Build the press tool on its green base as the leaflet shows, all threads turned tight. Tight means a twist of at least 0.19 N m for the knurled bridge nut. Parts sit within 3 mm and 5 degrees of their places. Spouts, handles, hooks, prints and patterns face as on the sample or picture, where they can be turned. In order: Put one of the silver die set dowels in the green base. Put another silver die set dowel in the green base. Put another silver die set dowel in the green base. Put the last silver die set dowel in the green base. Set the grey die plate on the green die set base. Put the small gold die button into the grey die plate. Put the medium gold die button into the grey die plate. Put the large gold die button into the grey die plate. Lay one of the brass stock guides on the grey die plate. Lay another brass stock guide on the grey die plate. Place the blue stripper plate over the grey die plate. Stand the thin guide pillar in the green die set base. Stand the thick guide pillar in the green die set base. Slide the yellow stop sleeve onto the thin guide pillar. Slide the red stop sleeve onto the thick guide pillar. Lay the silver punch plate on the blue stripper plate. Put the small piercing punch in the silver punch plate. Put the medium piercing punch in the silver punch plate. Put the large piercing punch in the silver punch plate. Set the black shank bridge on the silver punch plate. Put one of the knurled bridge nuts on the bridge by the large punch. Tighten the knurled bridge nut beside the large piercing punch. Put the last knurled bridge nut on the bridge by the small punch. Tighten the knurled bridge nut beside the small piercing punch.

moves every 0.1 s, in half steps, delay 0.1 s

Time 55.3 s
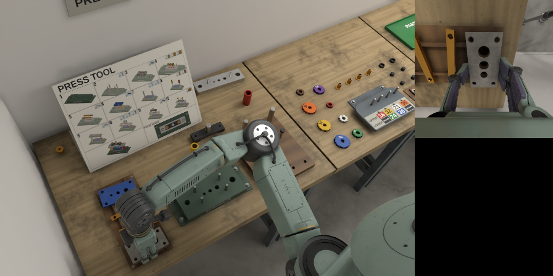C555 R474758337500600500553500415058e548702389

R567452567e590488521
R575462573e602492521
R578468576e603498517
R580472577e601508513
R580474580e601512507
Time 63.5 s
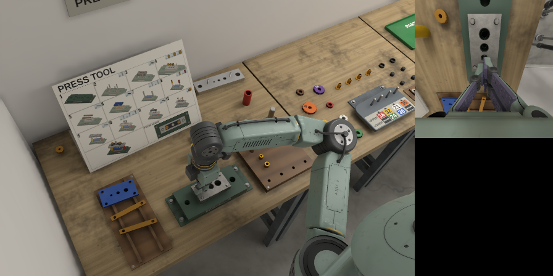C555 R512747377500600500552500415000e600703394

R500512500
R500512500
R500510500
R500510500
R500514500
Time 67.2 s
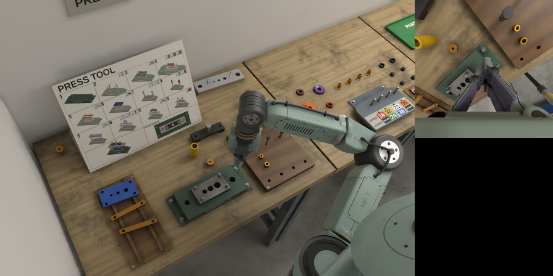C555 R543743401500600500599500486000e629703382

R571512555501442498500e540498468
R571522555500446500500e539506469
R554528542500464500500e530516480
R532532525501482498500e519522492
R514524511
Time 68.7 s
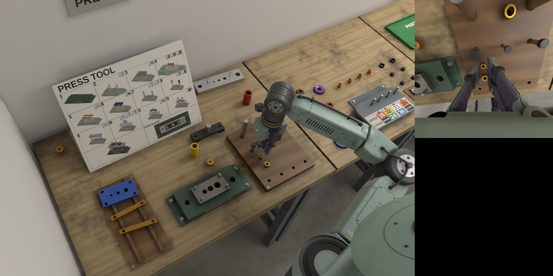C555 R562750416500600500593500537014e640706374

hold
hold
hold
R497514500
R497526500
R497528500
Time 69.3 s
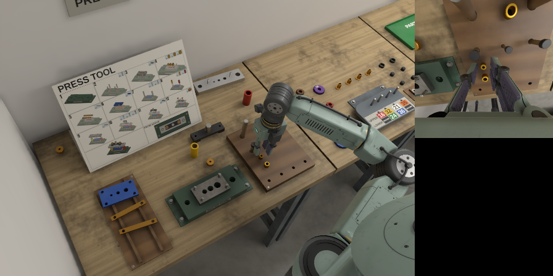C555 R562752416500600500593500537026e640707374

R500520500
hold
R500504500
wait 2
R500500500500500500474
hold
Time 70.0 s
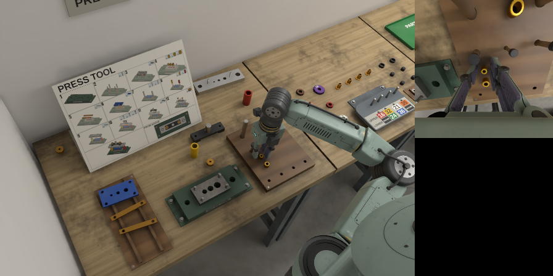C555 R562756416500600500593500537026e641710375

hold
hold
hold
hold
hold
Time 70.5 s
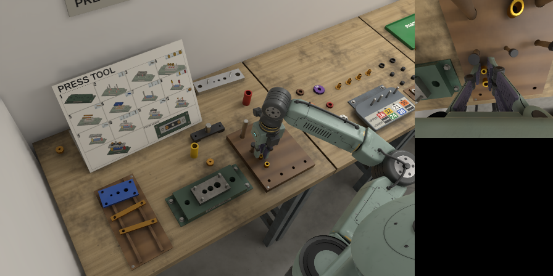C555 R562756416500600500593500537013e641710375

hold
hold
hold
R500496500
R500488500
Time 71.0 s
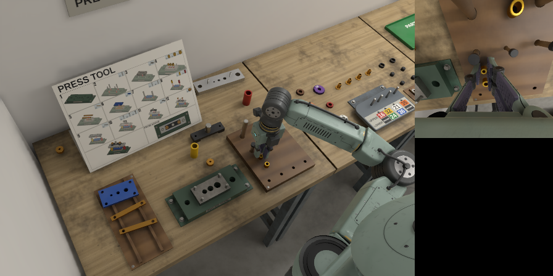C555 R562756416500600500593500537013e641710375

R494464495500502500500e494474498
R483442487500508500500e488460499
R462436468500526500500e476452504
R441446452500544500500e467448507
R434466449500552500500e462446506
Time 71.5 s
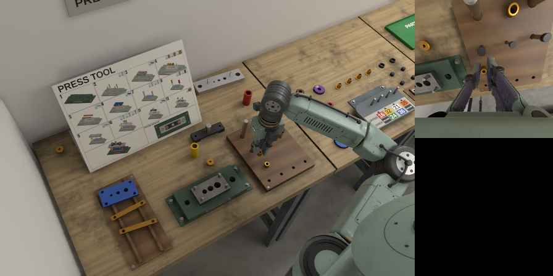C555 R558746413500600500596500528013e638702375

R435482450499554502500e462452506
R438492449499558502500e463468512
R442498455499556502500e463492522
R442502455499556502500e459500527
R438502452499558502500e454504530
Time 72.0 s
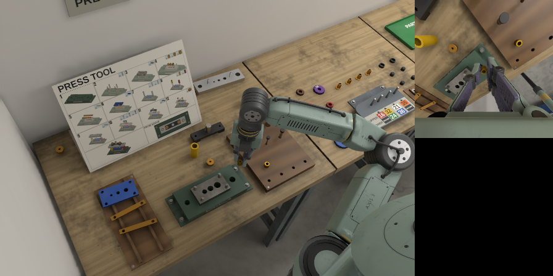C555 R541740399500600500598500479013e628692378

R438506449500556500500e451500528
R435510447500556500500e444502530
R430522446500552500500e436514537
R434532449499544502500e436524537
R456538466499526502500e460522525
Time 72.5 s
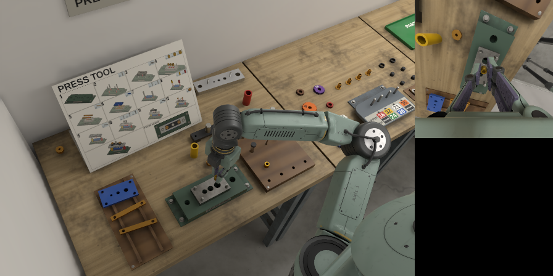C555 R523743385500600500575500434013e613693386

R479534484499512502500
R495520496
hold
hold
R500500500
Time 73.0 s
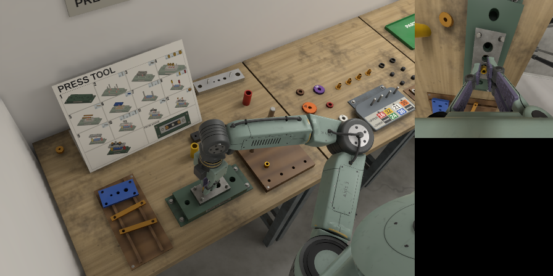C555 R517750381500600499566500425013e607697390

hold
R500504500
R498506499
R498508499
R500508500
R500508500
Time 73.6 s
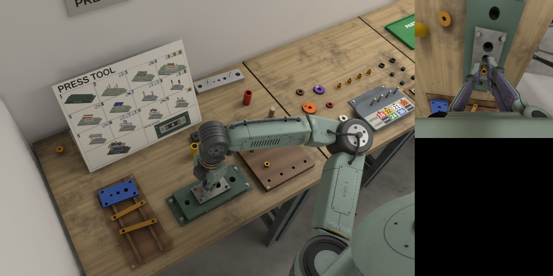C555 R517751380500600500566500425013e607697390

R500508500
R500510500
R500510500
hold
hold
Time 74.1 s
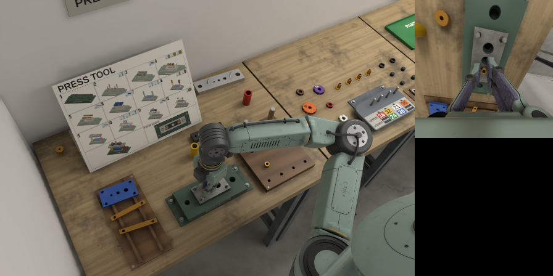C555 R517753381500600499566500425013e607698390

hold
R500500500500500500510
R500500500500500500507
hold
hold
hold
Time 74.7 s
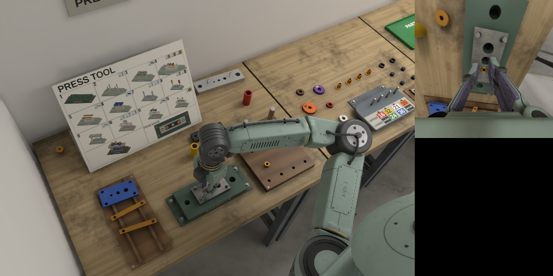C555 R517753381500600500566500425020e607698390

hold
R497496498
R494494495
hold
R498498499
hold
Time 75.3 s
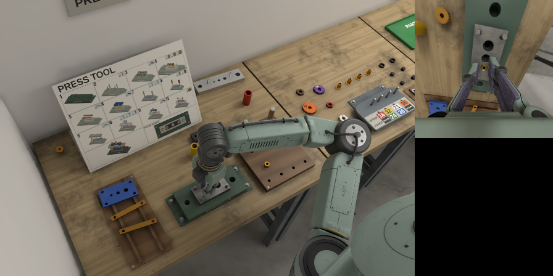C555 R516752380500600500566500425020e606698391

hold
R500500500501500498480
hold
hold
hold
hold
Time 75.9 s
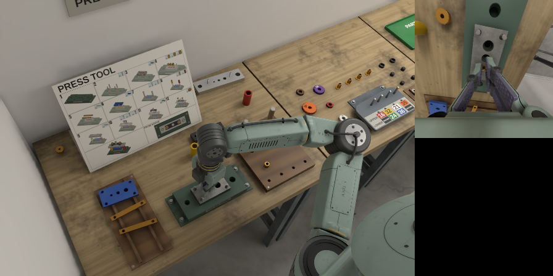C555 R516752380500600500566500425007e606698391

hold
hold
hold
R500502500
R500508500
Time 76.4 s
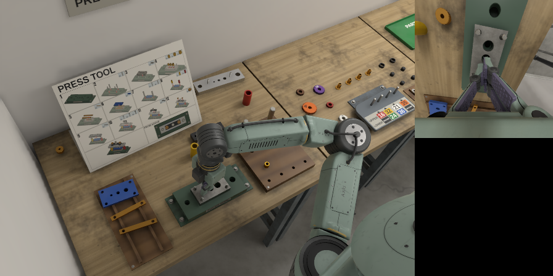C555 R516752380500600500566500425000e606698391

R500512500
R500512500
R500510500
R500516500
R500520500500500500500e503502500
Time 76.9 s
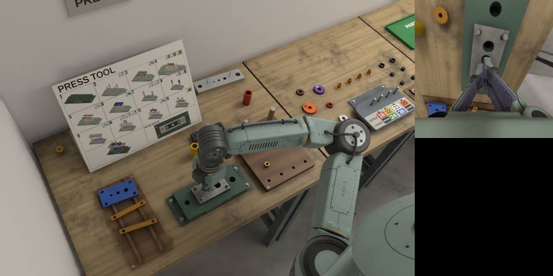C555 R516754380500600500566500425000e606699391

R500526500
R500530500
R500536500
R500540500
R499504502
hold
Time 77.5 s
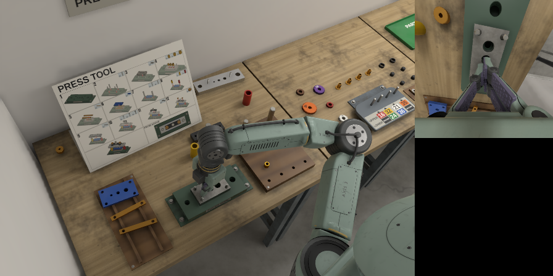C555 R517754380499600501566501425000e606698391

hold
hold
hold
hold
R501498498500500500525
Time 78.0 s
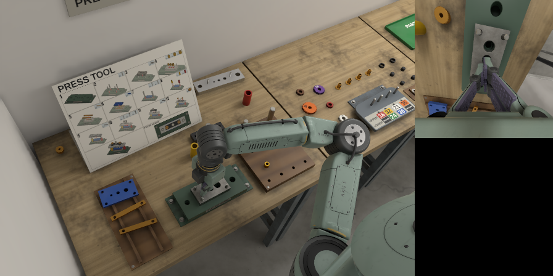C555 R516754380500600500566500425000e606698391

R503490500
R514472505
R527458514e527484485
R552458528500504500500e551488476
R571470540500506500500e569502473
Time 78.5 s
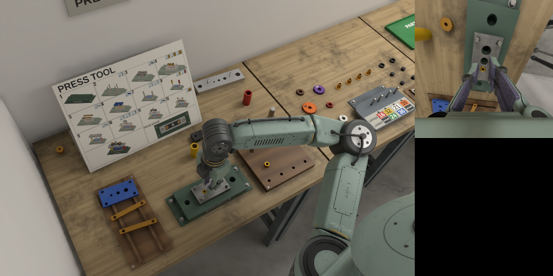C555 R520748382500600500566500425025e609697389

R584482545500508500500e579510467
R586492546500510500500e577516466
R586498546498510499500e573522465
R587502547498510499500e568520461
R588504546501510498500e565520459
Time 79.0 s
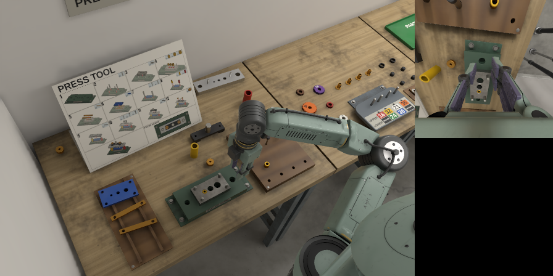C555 R543744394499600500560500420031e629700381

R588508546501510498500e560522458
R583514544501510498500e551518461
R573520539500508497500e546494454
R552524528e531486463
R531526516e518498481
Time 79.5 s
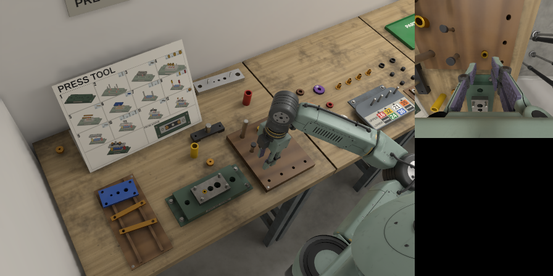C555 R564748405500600500553500415031e644704369

R511518509
hold
hold
hold
R500512500
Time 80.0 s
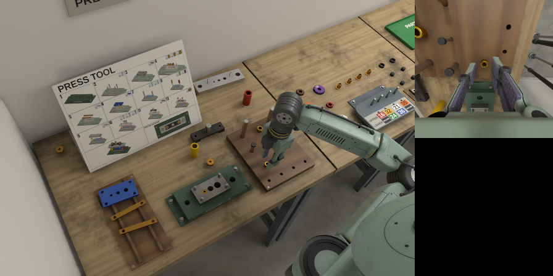C555 R567751407500600500553500415031e646704367

R500524500
R500526500
R500520500
R500512500
hold
